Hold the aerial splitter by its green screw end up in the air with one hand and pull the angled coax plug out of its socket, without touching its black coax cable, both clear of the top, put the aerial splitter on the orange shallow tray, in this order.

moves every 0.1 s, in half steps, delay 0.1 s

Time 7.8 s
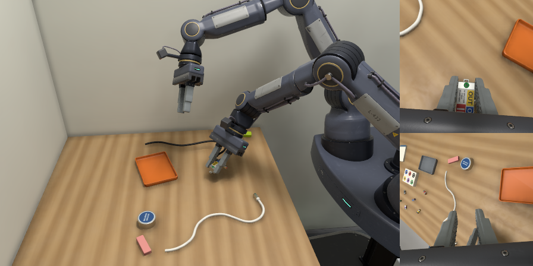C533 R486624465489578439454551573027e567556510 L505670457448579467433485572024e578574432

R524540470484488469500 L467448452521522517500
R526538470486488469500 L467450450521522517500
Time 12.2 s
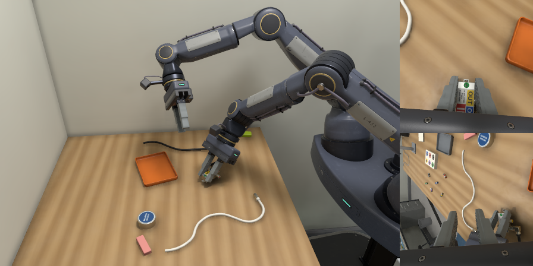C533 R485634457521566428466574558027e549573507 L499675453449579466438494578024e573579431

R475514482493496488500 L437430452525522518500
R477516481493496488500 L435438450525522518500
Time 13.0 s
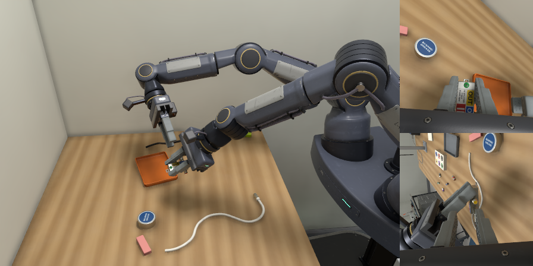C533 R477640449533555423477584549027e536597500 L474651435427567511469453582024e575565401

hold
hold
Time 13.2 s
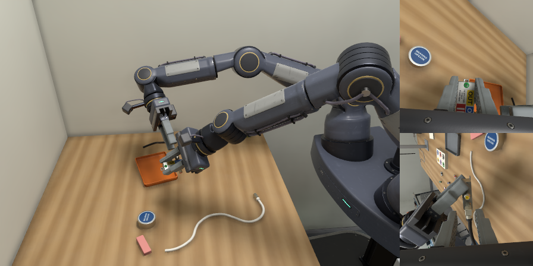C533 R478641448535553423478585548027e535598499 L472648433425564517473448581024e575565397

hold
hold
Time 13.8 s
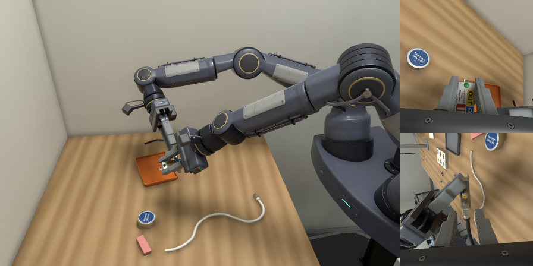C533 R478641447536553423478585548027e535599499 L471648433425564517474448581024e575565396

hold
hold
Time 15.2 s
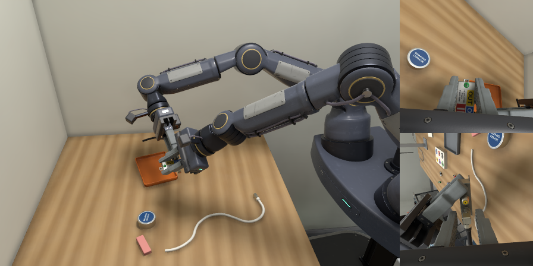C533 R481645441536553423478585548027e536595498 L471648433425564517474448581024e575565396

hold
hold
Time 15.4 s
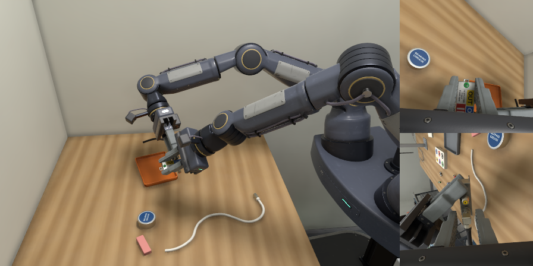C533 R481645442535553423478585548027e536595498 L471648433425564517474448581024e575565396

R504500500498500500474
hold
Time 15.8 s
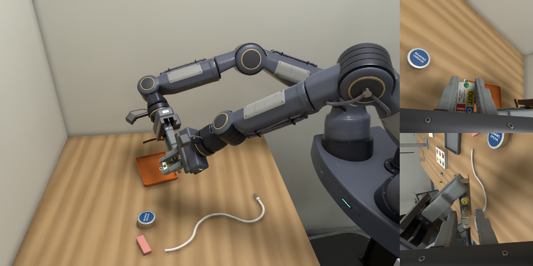C533 R481645442536552422478585547027e536595498 L471648433425564517474448581024e575565396

hold
hold
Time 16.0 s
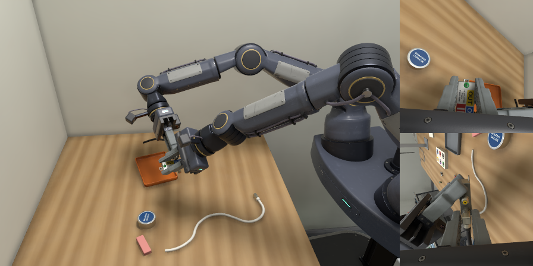C533 R481645442535552422478585547012e536596498 L471648433425564517474448581024e575565396

hold
R500494506
R499490514
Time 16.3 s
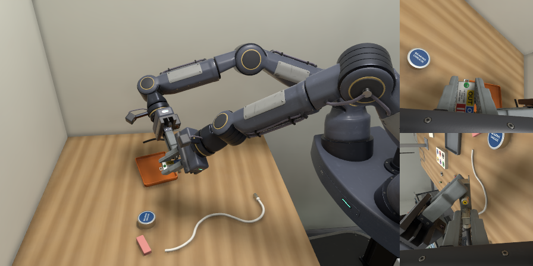C533 R481645442536552422478585547011e536596498 L471648433425564517474447581024e575565396

R497488516
R497488516
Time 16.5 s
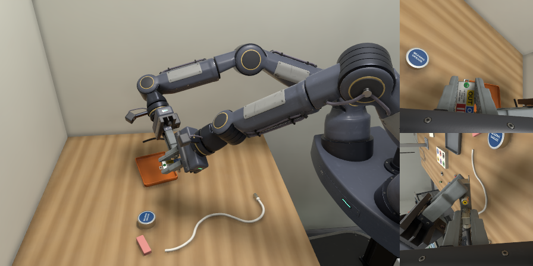C533 R481645442536552422479585547011e536596499 L471647434425563518474447581024e575565397

R495486518
R495486520
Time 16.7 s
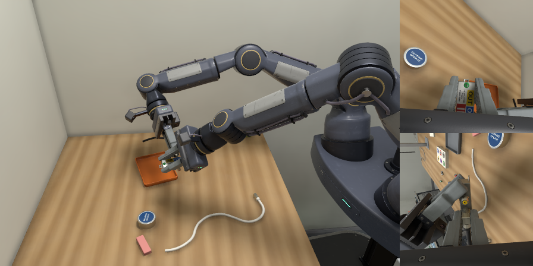C533 R481644443536552422479586547011e536596499 L471647434425563518474446580024e575565397

R494484524
R492482527502502502500
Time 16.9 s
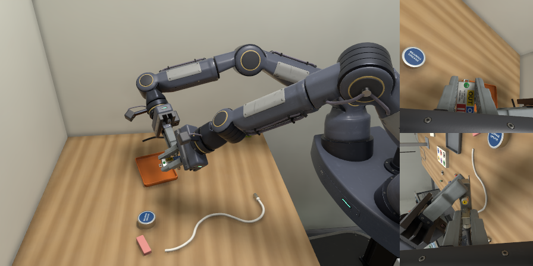C533 R480644444536552422479586547011e535597499 L471646435425563519474446580024e575565397

R492480531
R495482522
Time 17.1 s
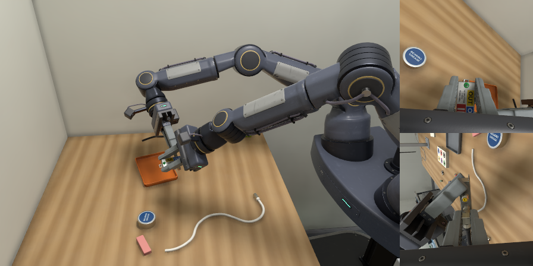C533 R479642446536552422479585548011e535597500 L471648433425564517473447581024e575565397

R501488514
R502496504
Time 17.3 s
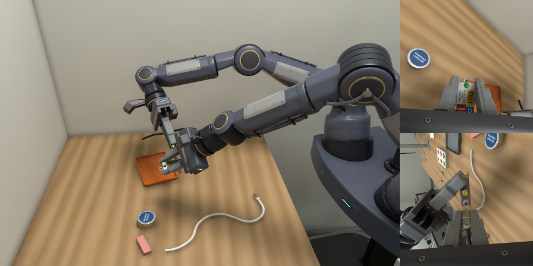C533 R478640449535553423478585548011e535597501 L471648433425564517474447581024e575565396

hold
hold
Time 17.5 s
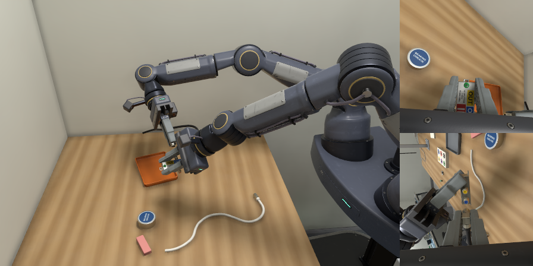C533 R478640450535553423478585548011e535597501 L471648433425564517474447581024e575565396

hold
hold
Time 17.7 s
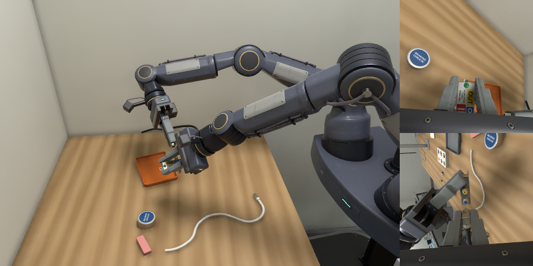C533 R478640450535553423479585548011e535597501 L471648433425564517474447581024e575565396

hold
hold
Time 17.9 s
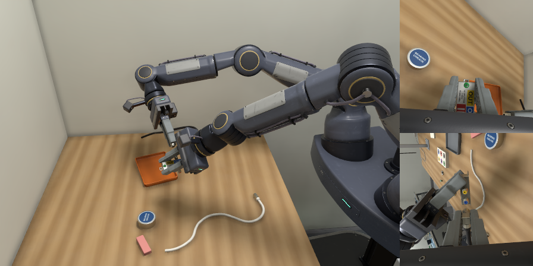C533 R478640450535552423478585548011e535597501 L471648433425564517474447581024e575565396

hold
hold
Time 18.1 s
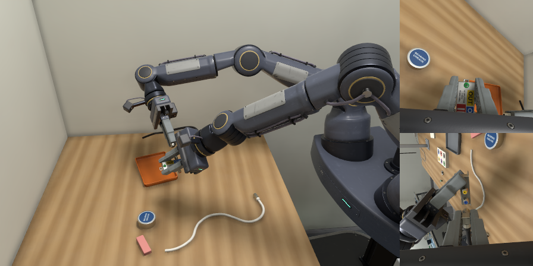C533 R478640450535552423478585548011e535597501 L471648433425564517474447581024e575565396

hold
hold
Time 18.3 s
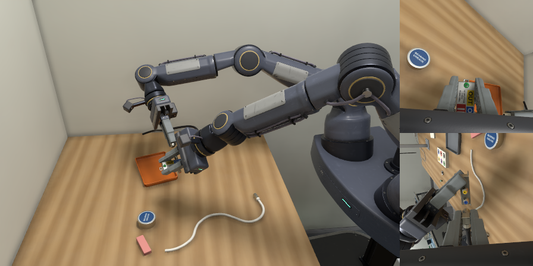C533 R478640450535553423478585548011e535597501 L471648433425564517474447581024e575565396

R509504509504494506500 L484500503494512500500
R515514523509490513500 L464500508488522501500
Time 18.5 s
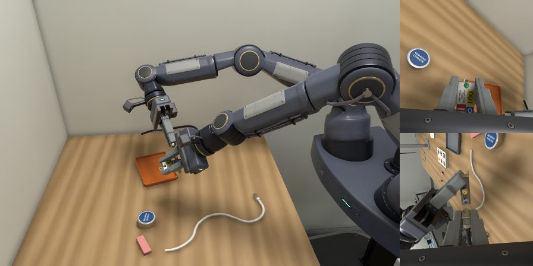C533 R478640450535553423478585548011e535597501 L471648433425564517474447581024e575565396

R528524536511486517500 L447502511484528501500
R541532546511486517500 L439502522484530503500
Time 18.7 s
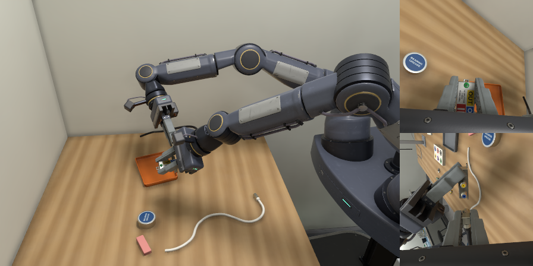C533 R479642452536556425473583549011e536596501 L468648434426565520480451585024e571570389

R549536547511486517500 L436504528482532503500
R551534543511486517500 L442508536482532503500
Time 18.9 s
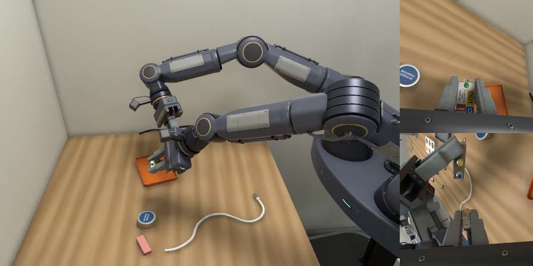C533 R483645457536561429465579551011e539590504 L461649436429566524490456589024e565579384

R555534539513484519500 L453516547482532503500
R558536536513484517500 L466522558482532503500
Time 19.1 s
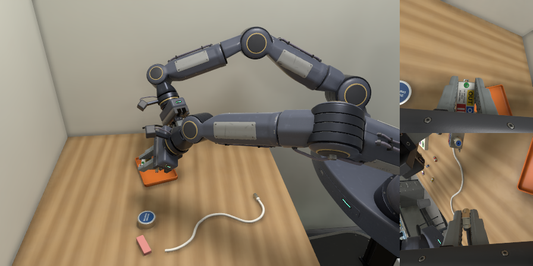C533 R488649461535566433458575552011e542584506 L455649439431567527500462593024e560589383

R560536532513484517500 L484528567480532503500
R558534530511486517500 L500532566482532503500
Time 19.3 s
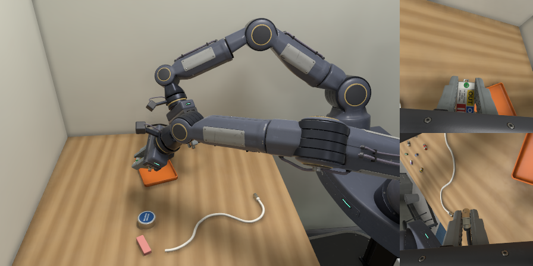C533 R494653465534571438450569552011e545578508 L450652445434569531511468594024e556598388

R558536526511486517500 L512534565482532503500
R558538522513486517500 L520536561482530503500
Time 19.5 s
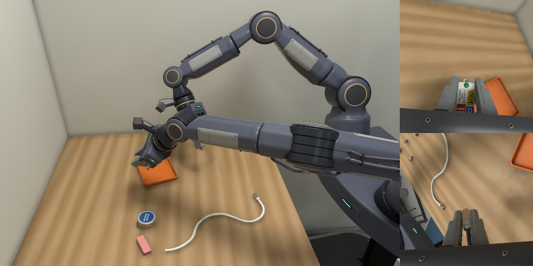C533 R500657468532575443443564552011e549573509 L450656452438571533522475594024e554604393

R559540520513486517500 L528542560482530503500
R557542518511486517500 L529546554482532503500
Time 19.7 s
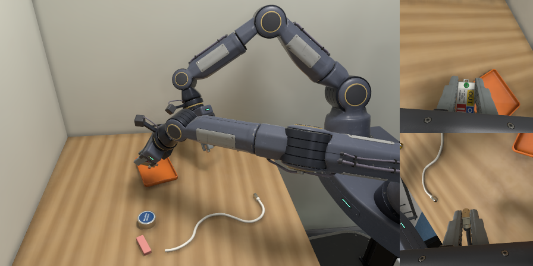C533 R505661471530579447437558552011e552570510 L451660459441572536533481593024e553608398

R553546517511486517500 L531550548482532503500
R549550515511486517500 L529554540482530503500
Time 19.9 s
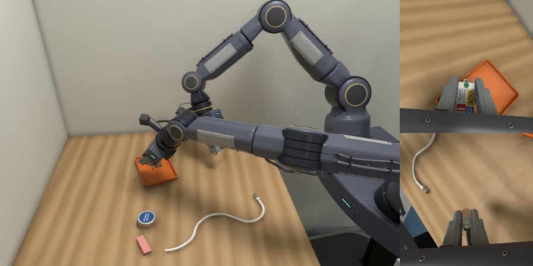C533 R511666473528583452431552550011e555567511 L454665465444574537543487589024e553611401

R537546510509490513500 L522550529484526501500
R526542506506492508500 L517546521486522501500
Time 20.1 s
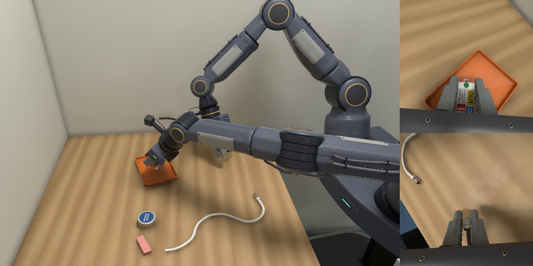C533 R516671475525587456426546549011e557565511 L457670469448576538553494585024e553614404

R514532503504496504500 L511534511492514501500
R508522499 L504522502496506500500
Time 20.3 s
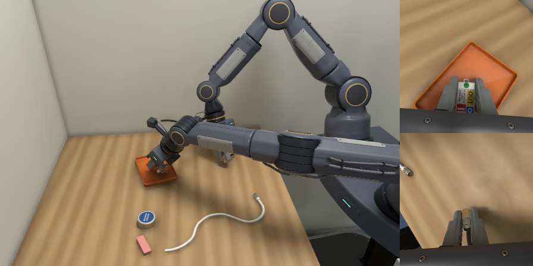C533 R519676476523588459423542547011e556565511 L458675472451578538560498580024e553618408

L504508500
hold
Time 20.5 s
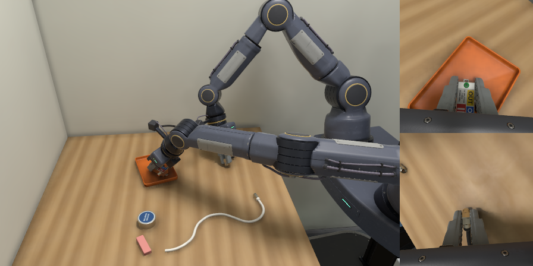C533 R520679476523589460422541547011e555566511 L459678472452579538562499579024e553620409

hold
hold
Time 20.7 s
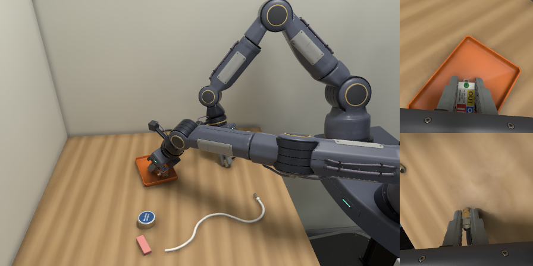C533 R520679476523589460422542547011e555566511 L459678472452579538562500579024e553620409

hold
hold
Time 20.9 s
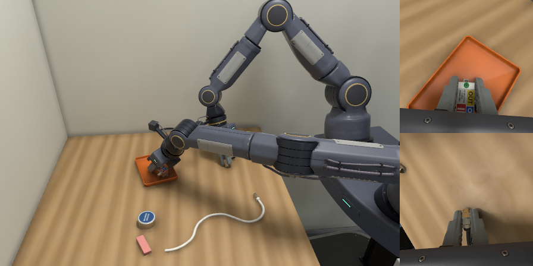C533 R520679476523589460422542547011e555566511 L459678472452579538562500579024e553620409

R500498500
hold
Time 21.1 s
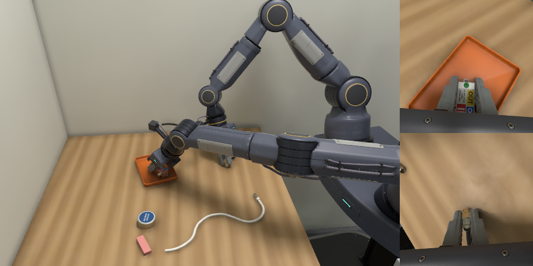C533 R520679476523589460422542547011e555566511 L459678472452579538562500579024e553620409

hold
R502498498
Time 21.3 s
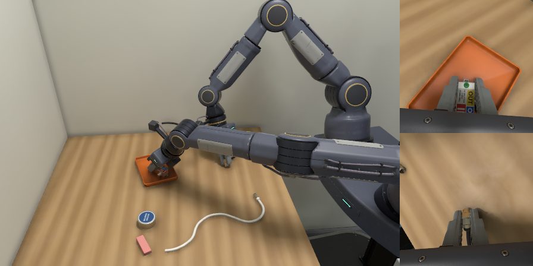C533 R520679476523589460422541547011e555566511 L459678472452579538562500579024e553620409

hold
hold
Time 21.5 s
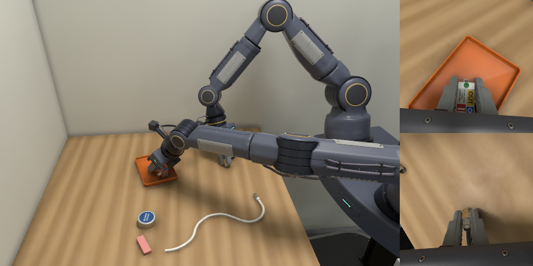C533 R520679476523589460422542547011e555566511 L459678472452579538562500579024e553620409

hold
hold
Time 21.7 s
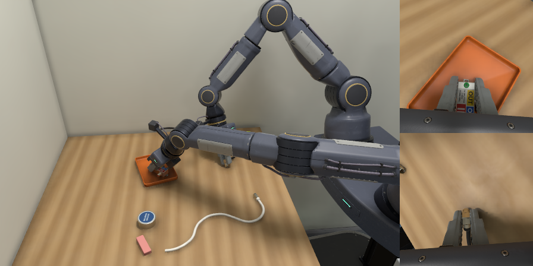C533 R520679476523589460422542547011e555566511 L459678472452579538562500579024e553620409

R502498500500500502519 L504500498500500500518
hold
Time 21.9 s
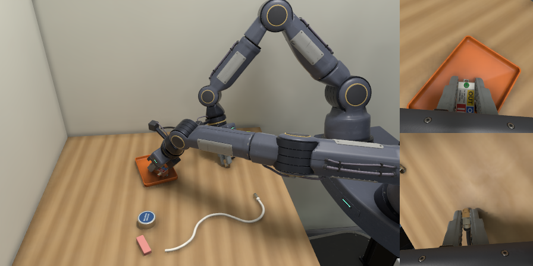C533 R520679476523589460422542547011e555566511 L459678472452579538562500579024e553620409

hold
hold
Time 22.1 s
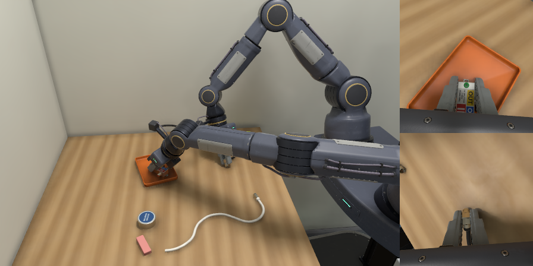C533 R520679476522589460422541547011e555566511 L459679472452579538562500578027e553620409

hold
hold
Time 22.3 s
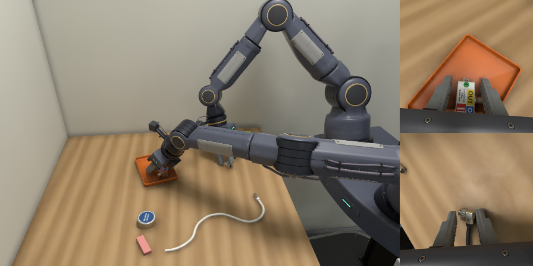C533 R520679476522589460422541547030e555566511 L459679472452579538562500578042e553620409

hold
R498486502 L506484496
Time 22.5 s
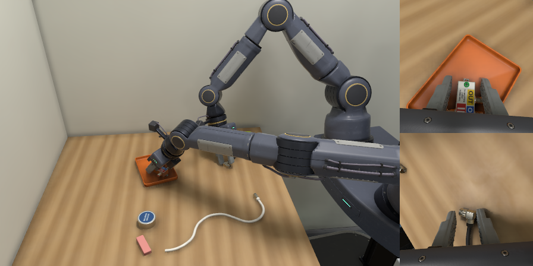C533 R520679476522589460422541547030e555566511 L459679472452579538562500578042e553620409

R495468508 L513466489
R491438517 L525440480
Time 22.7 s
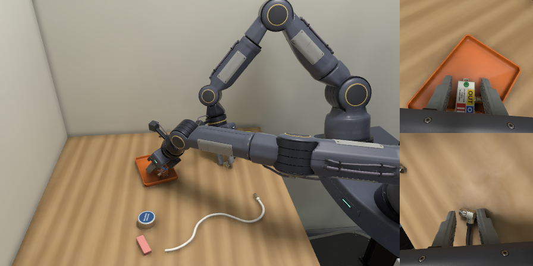C533 R519678476522589460422541547030e556566511 L459678472452579538562500579042e553619408

R490412525 L534418472
R488406527 L536412472e511420445
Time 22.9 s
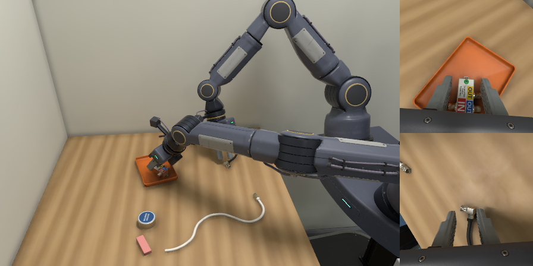C533 R518672478522589460422541547030e559563511 L461673471452579538562500579042e553614403

R489418523 L532426474e513434457
R493448514 L523454483e508462475
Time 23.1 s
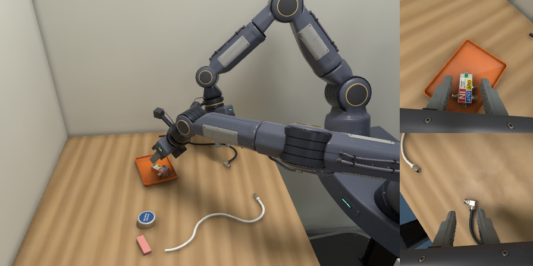C533 R517662481522589460422541548030e563559512 L465663468451579538562500579042e554605397

Le503488490
R500496500 L504494500
